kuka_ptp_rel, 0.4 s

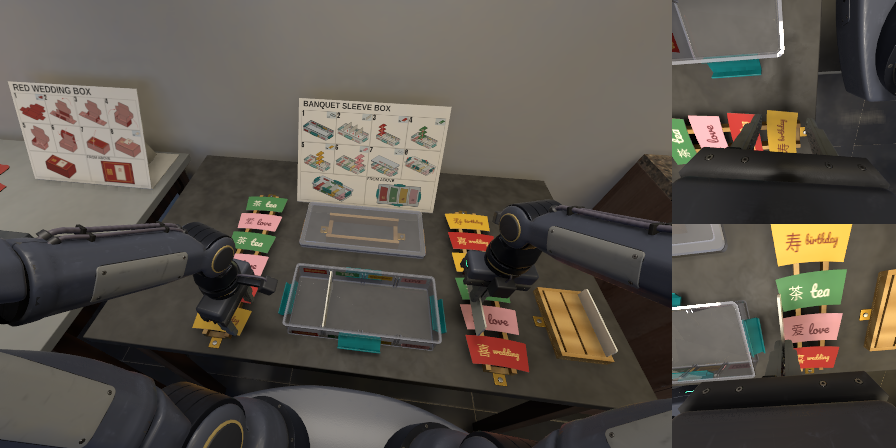R joints -2 10 0 118 -25 55 17, 366 -241 106, 0 0 -100, 1 -100 0, 2. L joints -10 0 -9 136 -28 48 -78, 276 240 78, 0 0 -100, -99 14 0, 62. Torso joints 444. Base. Camera 49 10 655, 65 9 -76, 13 -99 0

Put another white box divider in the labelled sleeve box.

R: PTP_REL {A1 -13.61, A2 7.61, A3 6.45, A4 -0.76, A5 -0.51, A6 0.34, A7 21.34}
R: GRIP(0.0)
